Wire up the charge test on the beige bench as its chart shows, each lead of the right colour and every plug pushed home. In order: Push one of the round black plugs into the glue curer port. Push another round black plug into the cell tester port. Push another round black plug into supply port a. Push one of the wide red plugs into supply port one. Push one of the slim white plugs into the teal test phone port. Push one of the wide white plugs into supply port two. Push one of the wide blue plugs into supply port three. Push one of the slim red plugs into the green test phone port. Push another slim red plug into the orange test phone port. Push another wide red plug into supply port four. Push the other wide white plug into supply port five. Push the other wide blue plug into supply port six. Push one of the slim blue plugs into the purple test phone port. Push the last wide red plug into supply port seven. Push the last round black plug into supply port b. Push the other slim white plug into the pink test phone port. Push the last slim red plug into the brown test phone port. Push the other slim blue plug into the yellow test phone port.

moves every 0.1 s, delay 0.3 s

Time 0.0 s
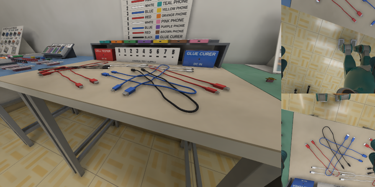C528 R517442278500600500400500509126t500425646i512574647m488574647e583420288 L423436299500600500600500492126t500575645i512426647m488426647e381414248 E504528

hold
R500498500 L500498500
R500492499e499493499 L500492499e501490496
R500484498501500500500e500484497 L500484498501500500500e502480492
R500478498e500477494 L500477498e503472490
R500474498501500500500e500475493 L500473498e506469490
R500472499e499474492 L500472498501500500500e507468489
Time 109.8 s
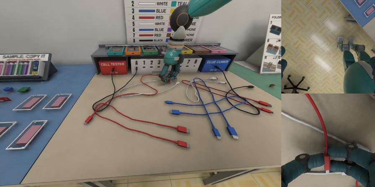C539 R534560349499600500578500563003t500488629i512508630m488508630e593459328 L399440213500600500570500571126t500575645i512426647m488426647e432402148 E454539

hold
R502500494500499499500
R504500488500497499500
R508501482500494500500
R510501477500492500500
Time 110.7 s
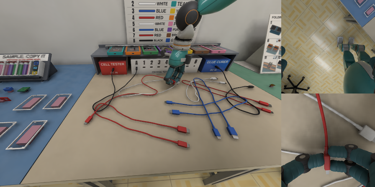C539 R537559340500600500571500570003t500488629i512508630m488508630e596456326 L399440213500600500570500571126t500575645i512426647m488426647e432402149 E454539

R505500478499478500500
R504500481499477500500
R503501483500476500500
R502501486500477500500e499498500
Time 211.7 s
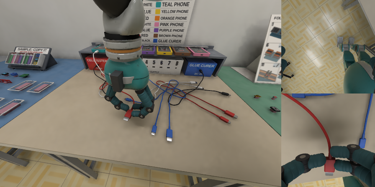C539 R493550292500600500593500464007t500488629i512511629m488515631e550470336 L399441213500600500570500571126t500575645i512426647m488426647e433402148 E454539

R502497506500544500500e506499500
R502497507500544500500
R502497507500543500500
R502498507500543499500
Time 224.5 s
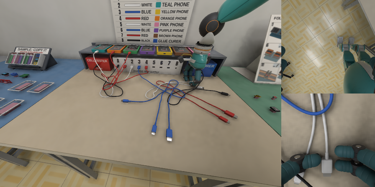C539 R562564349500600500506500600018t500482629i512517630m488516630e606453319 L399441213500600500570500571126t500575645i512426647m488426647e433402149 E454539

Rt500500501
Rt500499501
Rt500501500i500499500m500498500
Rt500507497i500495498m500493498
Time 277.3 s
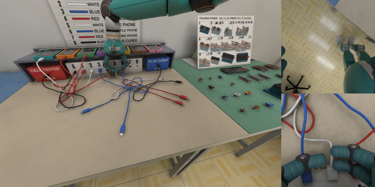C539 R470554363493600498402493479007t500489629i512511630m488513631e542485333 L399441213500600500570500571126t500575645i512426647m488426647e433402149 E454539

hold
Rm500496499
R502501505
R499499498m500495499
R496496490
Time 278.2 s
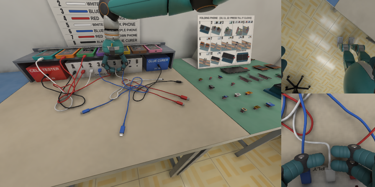C540 R470553360494600499402494480007t500486630i512512630m488510631e542485333 L399441213500600500570500571126t500575645i512426647m488426647e433402148 E454539

R500494500
hold
hold
hold
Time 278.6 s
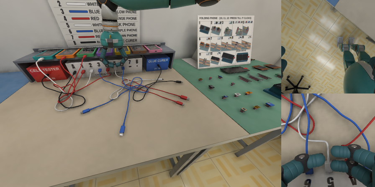C539 R470546359494600499402493480007t500487629i512512630m488511630e544482334 L399441213500600500570500571126t500575645i512426647m488426647e433402149 E454539

R500493499
R500485499
R500477500
R500473501t500499500i500501500m500502500e501484503
R497476501
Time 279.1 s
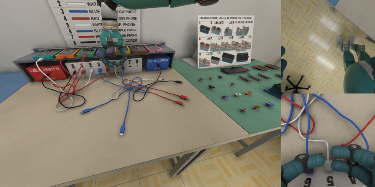C539 R470545359494600499402493480007t500487629i512512630m488511630e544481334 L399441213500600500570500571126t500575645i512426647m488426647e433402149 E454539

R493486502500500499500t500496500i500503500m500504500
R487500504500500498500t500497500i500503500
R483512506501500497500t500496500i500504500m500504500
R482521506501500497500t500497500i500504500m500503500
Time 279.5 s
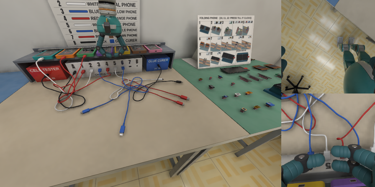C539 R469535359493600499402493480009t500487629i512512630m488512630e544476335 L399441213500600500570500571126t500575645i512426647m488426647e433402149 E454539

R482522506501500498500t500497500i500504500m500503500
R486519505501500498500t500497500m500503500
R491512503
R495506502m500501500
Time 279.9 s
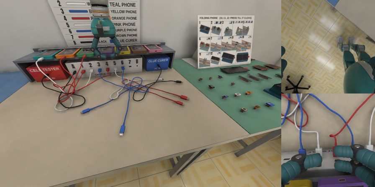C539 R463538361497600499402497480017t500483629i512516630m488516630e534477333 L399441213500600500570500571126t500575645i512426647m488426647e433402149 E454539

hold
hold
hold
R500492500
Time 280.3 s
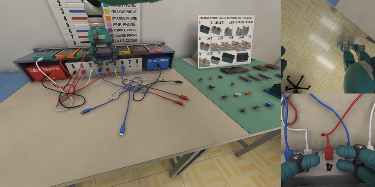C539 R459544363499600500402499480022t500480629i512519630m488519630e526479329 L399441213500600500570500571126t500575645i512426647m488426647e433402149 E454539

R500482500
R501472499500498500500
R502468497500496499500
R503473492500491500500
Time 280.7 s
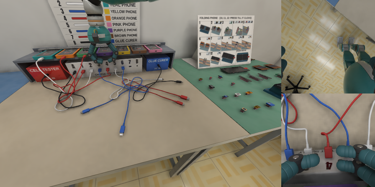C539 R459542363499600500402499480022t500480629i512519630m488519630e526479329 L399441213500600500570500571126t500575645i512426647m488426647e433402149 E454539

R505482485500485500500
R509492478500478499500e518495506
R511497473500471500500e520497506
R514500467499465500500e522500506
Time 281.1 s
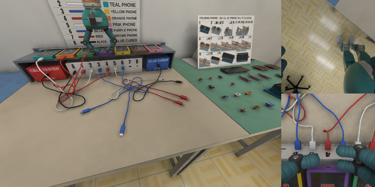C539 R460530360499600500404499470022t500480629i512519630m488519630e529473331 L399441213500600500570500571126t500575645i512426647m488426647e433402149 E454539

R515503462499461499500
R516508461500459499500
R515510461500458500500
R516513461499458500500
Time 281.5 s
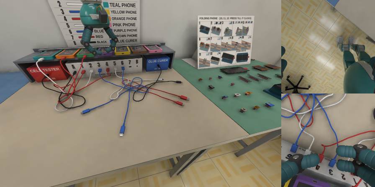C539 R464529347499600500428500431022t500480629i512519630m488519630e538472334 L399442213500600500570500571126t500575645i512426647m488426647e433402149 E454539

R516515461499458499500
R515515461499459499500
R515515461499459499500e507504501
R515515461500459500500e505503500
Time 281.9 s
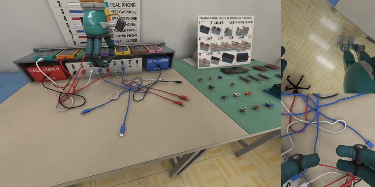C539 R471534330500600500483500401022t500480629i512519630m488519630e546475335 L399441213500600500570500571126t500575645i512426647m488426647e433402149 E454539

R515515462500459500500
R515514461499458500500
R516515461499458499500
R515514462500460500500
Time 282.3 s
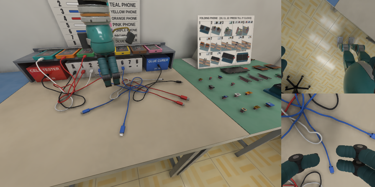C539 R478540313500600501544501410022t500480629i512519630m488519630e549477335 L399441213500600500570500571126t500575645i512426647m488426647e433402149 E454539

R514514464500462500500
R512512469499467499500
R510510475499473500500
R507507482500481500500
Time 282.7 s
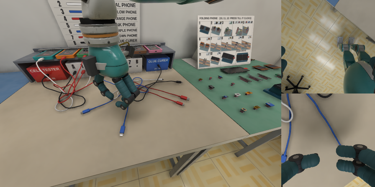C539 R484547296500600501588500453022t500480629i512519630m488519630e548481335 L399442213500600500570500571126t500575645i512426647m488426647e433402149 E454539

R505504488500488500500
R502502494500494500500
hold
hold
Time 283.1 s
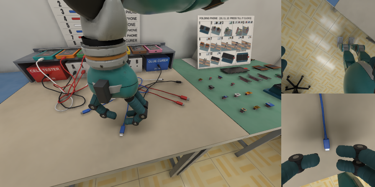C539 R488551286500600501599500488022t500480629i512519630m488519630e545484334 L399442213500600500570500571126t500575645i512426647m488426647e433402149 E454539

hold
hold
hold
R500499500
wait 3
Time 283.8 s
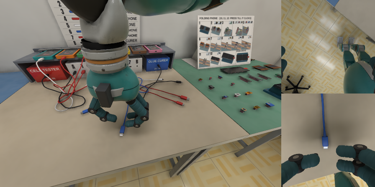C539 R488551285500600500600500491022t500480629i512519630m488519630e545484333 L399442213500600500570500571126t500575645i512426647m488426647e433402149 E454539

R499508504500498500500
R498516507499497500500
R498524509499497500500
R498528509500497500500
R499525506500498500500
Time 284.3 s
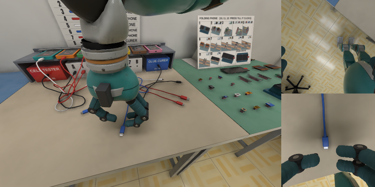C539 R488552285500600501600500492022t500480629i512519630m488519630e545485333 L399442213500600500570500571126t500575645i512426647m488426647e433402149 E454539

R499517502
R499509500
hold
hold
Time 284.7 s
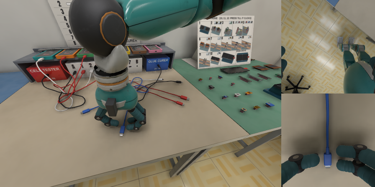C539 R487563289500600500600499496022t500480629i512519630m488519630e547489332 L399442213500600500570500571126t500575645i512426647m488426647e433402149 E454539

Ri500500501
Rt500504501i500497501m500496501
Rt500505501i500496501
Rm500496500
Rt500502499i500498499m500498499
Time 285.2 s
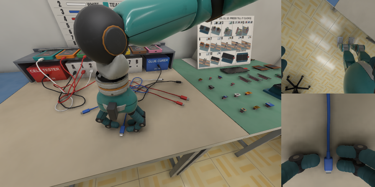C539 R487565289500600500600500496022t500480629i512519630m488519630e547490332 L399442213500600500570500571126t500575645i512426647m488426647e433402149 E454539

Rt500507496i500493497m500493497
Rt500512493i500489495m500489495
Rt500510494i500491496m500491496
Rt500505498i500496499m500494499
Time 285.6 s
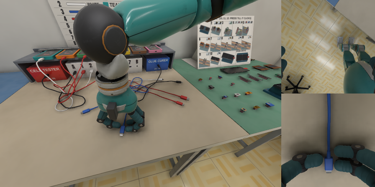C539 R487565289500600500600500496014t500484629i512516630m488515630e547490332 L399442213500600500570500571126t500575645i512426647m488426647e433402149 E454539

Rt500509495i500494497m500491496
R501500500t500513493i500491496m500488495
Rt500513492i500490495m500487494
Rt500514492
